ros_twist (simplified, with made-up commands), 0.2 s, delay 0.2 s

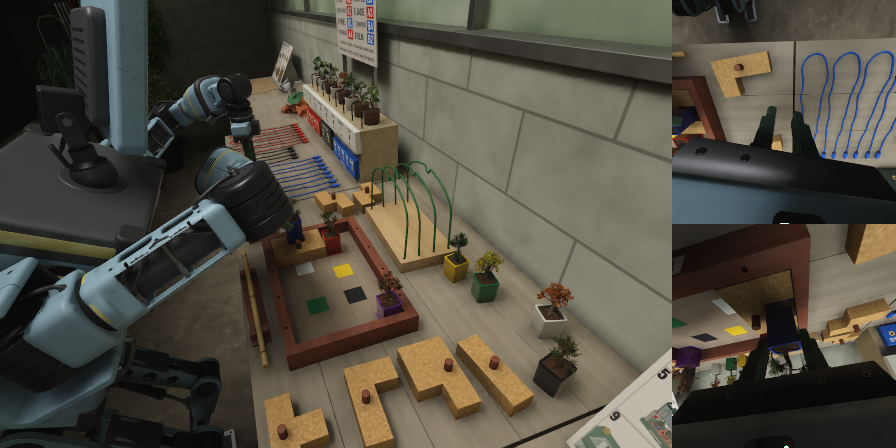R 453 112 110, 64 -1 -77, 1 100 0, 42. L 408 376 190, 0 -1 -100, 26 96 -1, 23. Base. Camera 385 -657 601, 21 80 -56, 95 -30 -8

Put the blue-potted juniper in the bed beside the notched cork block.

right_twist: {linear: {x: 0.001, y: 0.001, z: -0.020}, angular: {x: 0.00, y: 0.00, z: 0.00}}
right_gripper: {position: 0.032}
left_twist: {linear: {x: 0.000, y: 0.000, z: 0.000}, angular: {x: 0.00, y: 0.00, z: 0.00}}
left_gripper: {position: 0.023}
cmd_vel: {linear: {x: 0.000, y: 0.000}, angular: {z: 0.00}}
